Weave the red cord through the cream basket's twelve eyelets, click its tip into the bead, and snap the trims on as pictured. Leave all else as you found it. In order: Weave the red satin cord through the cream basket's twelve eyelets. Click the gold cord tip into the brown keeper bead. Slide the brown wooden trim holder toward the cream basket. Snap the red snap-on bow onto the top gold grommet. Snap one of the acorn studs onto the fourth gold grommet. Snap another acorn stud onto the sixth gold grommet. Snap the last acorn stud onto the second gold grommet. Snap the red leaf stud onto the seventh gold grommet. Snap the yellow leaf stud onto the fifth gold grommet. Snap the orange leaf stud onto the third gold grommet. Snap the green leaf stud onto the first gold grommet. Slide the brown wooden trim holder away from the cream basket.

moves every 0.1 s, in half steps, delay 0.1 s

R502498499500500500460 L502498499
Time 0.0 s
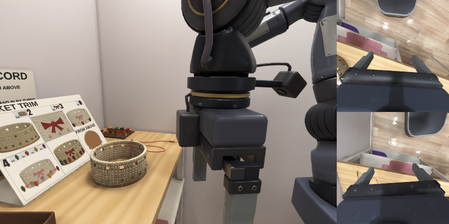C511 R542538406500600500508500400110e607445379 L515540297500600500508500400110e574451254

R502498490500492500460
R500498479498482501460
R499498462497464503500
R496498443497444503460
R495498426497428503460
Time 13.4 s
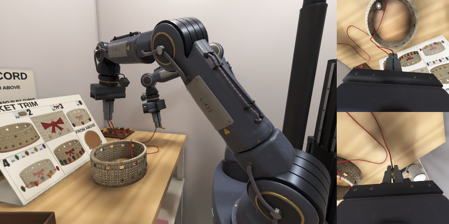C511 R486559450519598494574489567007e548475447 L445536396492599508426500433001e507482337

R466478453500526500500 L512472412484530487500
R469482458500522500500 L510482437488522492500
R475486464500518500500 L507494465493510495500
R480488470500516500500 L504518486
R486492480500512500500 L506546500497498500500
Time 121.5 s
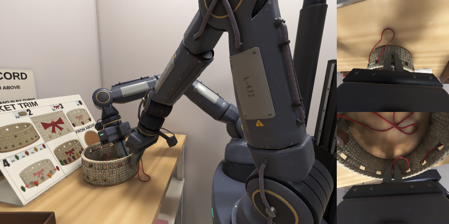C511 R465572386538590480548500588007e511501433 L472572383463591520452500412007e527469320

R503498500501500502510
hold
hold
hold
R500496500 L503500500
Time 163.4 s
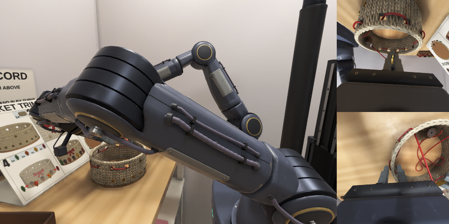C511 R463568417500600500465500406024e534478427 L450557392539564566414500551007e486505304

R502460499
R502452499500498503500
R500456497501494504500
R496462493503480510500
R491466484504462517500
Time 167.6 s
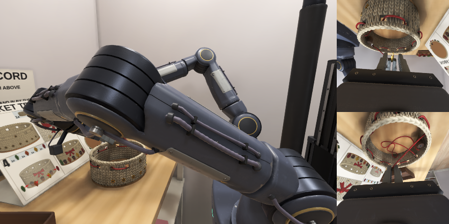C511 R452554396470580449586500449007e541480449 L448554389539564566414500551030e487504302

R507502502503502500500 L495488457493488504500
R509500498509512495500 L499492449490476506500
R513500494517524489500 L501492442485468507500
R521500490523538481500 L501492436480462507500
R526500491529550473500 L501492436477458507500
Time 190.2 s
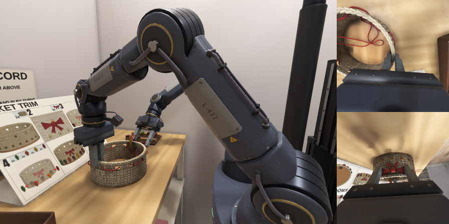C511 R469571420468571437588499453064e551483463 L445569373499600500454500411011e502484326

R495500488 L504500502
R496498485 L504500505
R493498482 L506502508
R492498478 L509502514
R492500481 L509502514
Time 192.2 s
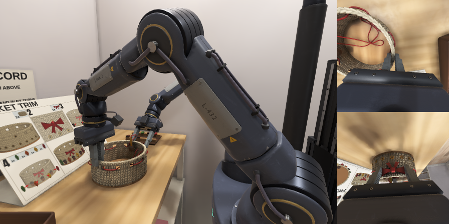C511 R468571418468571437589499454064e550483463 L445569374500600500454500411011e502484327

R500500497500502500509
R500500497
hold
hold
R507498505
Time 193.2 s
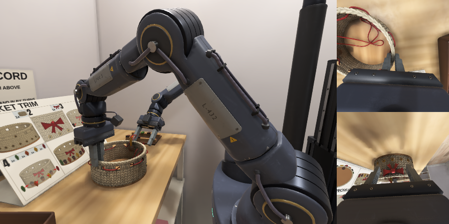C511 R471570425470574440589499454073e553482463 L445569374500600500454500411011e502484326

R489492564552488475460
R484496587569486467460
R482500596579486467500
R482502602584486469500
R482506599583486471460
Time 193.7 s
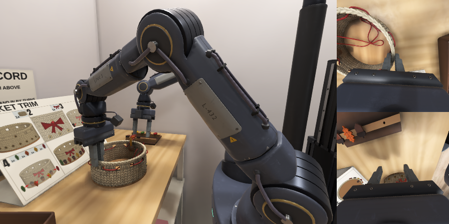C511 R467569447498600492594499465046e540481450 L445569374500600500454500411011e502484326

R482508599583486471500
R482510599583486474500e422530430
R482512596583486477500
R486512577568488484500
R490514556552490490500
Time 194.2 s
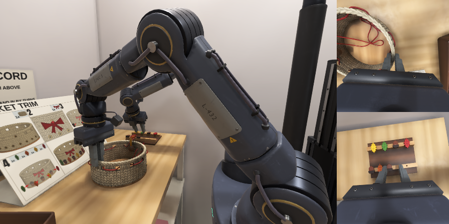C511 R462573472515579559597499476033e522488434 L445569374500600500454500411011e502484326

R496510529527494495500
hold
hold
R502498499
R502498499502500499500
hold
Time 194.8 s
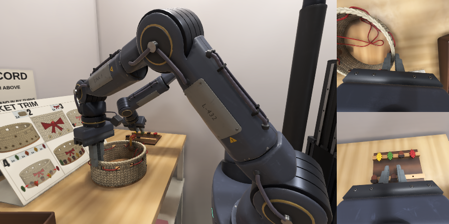C511 R461574476515571569598500478021e519491431 L445569373500600500454500411011e502484326

R502500499500500500500
hold
hold
R500504497
R500508494
R501514492
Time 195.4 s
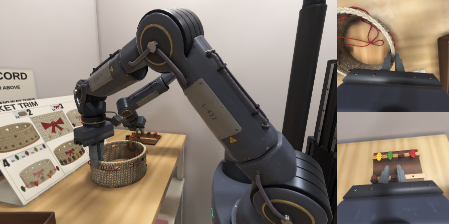C511 R461575476515571569598500478021e518492431 L445569373500600500454500411011e502484326

R499516490
R501514492
R500512494
R500508497
R502506499500500500479
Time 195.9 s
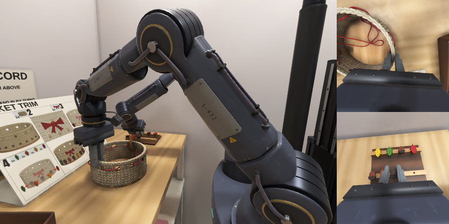C511 R460579474516571569598500478021e516493430 L445569373500600500454500411011e502484326

hold
hold
hold
hold
hold
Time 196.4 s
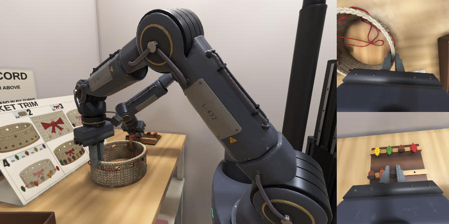C511 R460579474516571569598500478017e516493430 L445569374500600500454500411011e502484326

hold
R502492499
R502484499
R502476499
R503474497498500501500
R506476482483504504500
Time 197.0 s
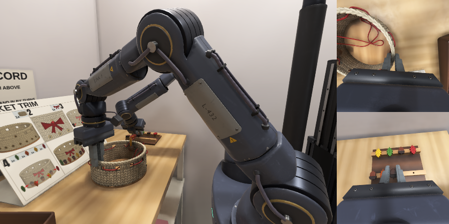C511 R460575474515571569598500478017e518491430 L445569374500600500454500411011e502484326

R510482460465506508500
R515488435443510517500
R520492415426514521500
R522496408420514523500
R521498404418514527500
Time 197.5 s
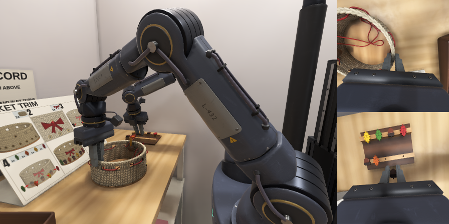C511 R464573456507597522595500469017e532483443 L445569373500600500454500411011e502484326

R522500403418514530500
R522502403416514531500
R521506404418514533500
R521508407422514535500
R518512425436512530500
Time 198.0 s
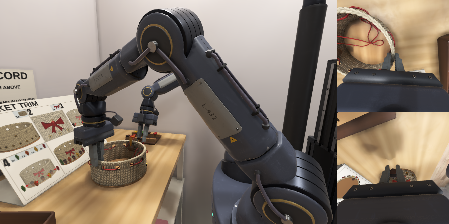C511 R470574431478586453591500458017e549482460 L445569374500600500454500411011e502484326

R512514446454510523500
R508510469475506513500
R504502489491502505500
hold
hold
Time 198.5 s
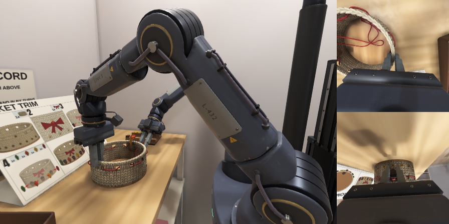C511 R471576424467571437588500453017e552486467 L445569374500600500454500411011e502484326

R500514497
R498528494
R497536490501500502500
R495534488
R495524488
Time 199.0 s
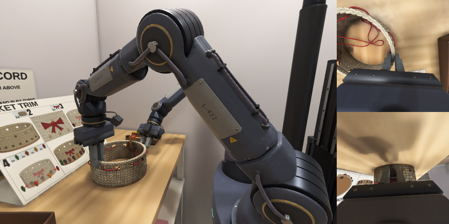C511 R470583422467571438588501453017e548489469 L445569374500600500454500411011e502484326

R497512490
R498502491
hold
R502498499
hold
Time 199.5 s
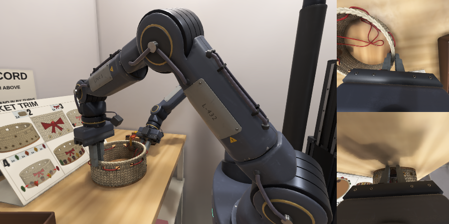C511 R469585421467571438588501453017e546490469 L445569374500600500454500411011e502484326

hold
R500500497
R499500493
R498500491
R497500490
R495500488 L503500500
R495500488 L504500502
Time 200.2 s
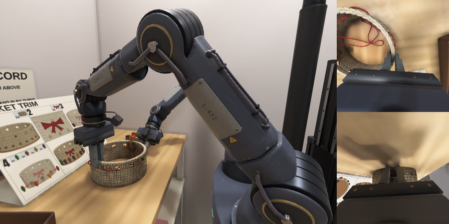C511 R468585419467571438589501453017e545491469 L445569374500600500454500411011e502484326

R495498488 L505500506
R493498485 L508502509
R493498482 L508504512
R493498482 L510504515
R493498482
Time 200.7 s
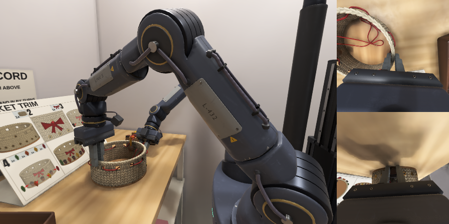C511 R468585418467571438588501453017e544491468 L444569374499600500454499411011e502484327

hold
hold
R497498487 L509504511
R500498494 L506502508
R503498500 L505500503
R507500505 L503498500
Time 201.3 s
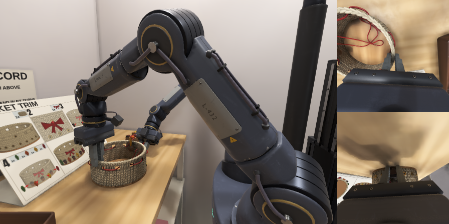C511 R468585418467571438588501453017e544491469 L445569374499600500454500411011e502484327

R507500505 L502498496
hold
hold
R501500502
R500500497500500500510
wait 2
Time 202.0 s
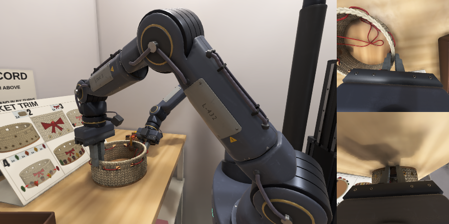C511 R468585419467571438588501453017e545491469 L445569374500600500454500411011e502484327

L500498497
hold
R507496505
R512496514
R514494522
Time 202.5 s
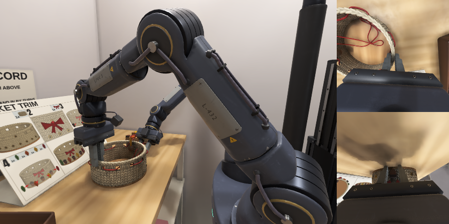C511 R469585420467571438588501453027e546491469 L445569374500600500454500411011e502484326

R512492529502498499500
R500484537516496491500 L506498498500494500500
R484478550533494483494 L512498495500486500500
R467472570552490475500 L518498490500478500500
R457472594569488467500 L522498489500470500500
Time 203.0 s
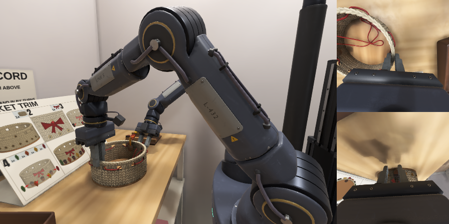C511 R467581432478585453591500458027e544485461 L447569373500600500462500408011e504483326

R453472605581486466500 L531498490500464500500
R453476605582488467500 L536498493500458500500
R453478608585488470500 L537498495500456500500
R453482605583486471500 L537498497500458500500
R454484604583486474500 L534498500500462500500
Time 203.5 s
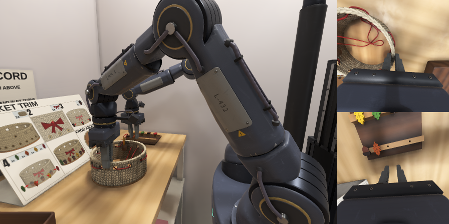C511 R454575461507597521595500469021e523490442 L455569371500600500498500400011e511478325

R453488603583486477500 L530498501500468500500
R462494582568488482500 L521498500500476500500
R473500557552490487500 L517498501500482500500
R485502531529494494500
hold
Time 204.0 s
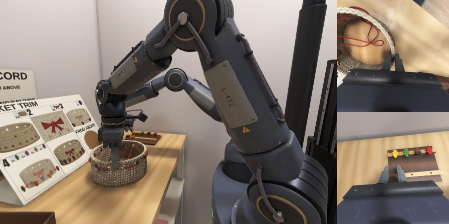C511 R445574479516571568598500478021e509503430 L460569372500600500518500402011e514476325

hold
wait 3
R503498500
L501498502
hold
hold
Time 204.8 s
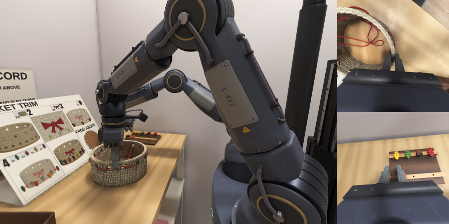C511 R445574480515571569598500478021e509503430 L460569372500600500518500402011e514476326

R502504496
R499510493
R499516490
R499516490
R501514492
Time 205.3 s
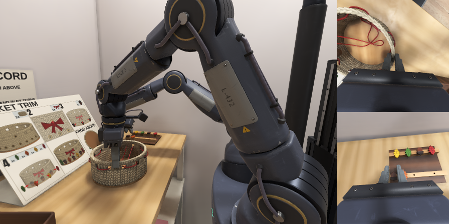C511 R445577478515571569598500478021e508504429 L460569372500600500518500402011e514476326

R500512494
R500508497
R502506499500500500479
hold
hold
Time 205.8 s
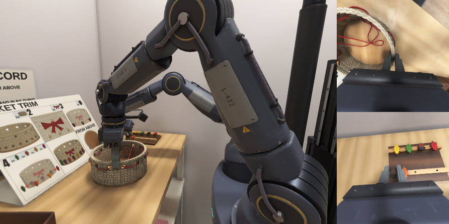C511 R445580477515571569598500478021e507506428 L460569372500600500518500402011e514476326

hold
hold
hold
hold
R502492499
R502484499
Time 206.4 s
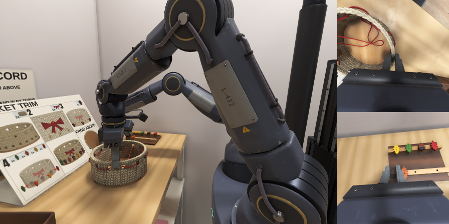C511 R445579477515571569598500478017e507505428 L460569372500600500518500402011e514476326

R502476499
R505474496498500501500
R512478480484502503500
R522482458465506508500
R537488432442510515500e554442539
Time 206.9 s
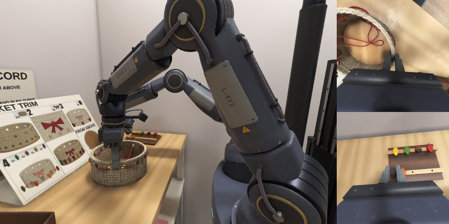C511 R446574474515576563597500477017e512499431 L460569372500600500518500402011e514476326

R549492412426514521500e572432557
R551496402420514523500
R551498399417514526500
R553500398417514529500
R553500398416514531500
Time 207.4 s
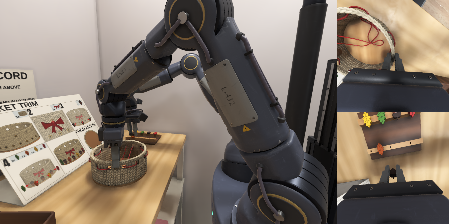C511 R458573451500600501594500466017e533484448 L460569372500600500518500402011e514476326

R553504395416514534500
R548508402422514535500
R541510418436514530500
R530512443454510523500
R518508469475504513500
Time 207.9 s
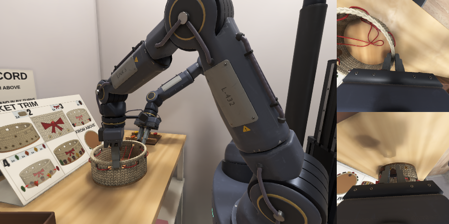C511 R470575427471576442589500455017e551484464 L460569372500600500519500402011e514476326

R507504489
R502500496497500500500
hold
R502502499
R500512497
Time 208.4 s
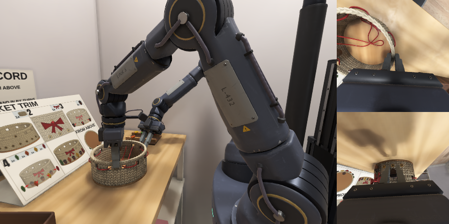C511 R471576425468571437589500454017e551485466 L460569372500600500518500402011e514476326

R499526493
R497534490
R495534488
R495524488
R495512488
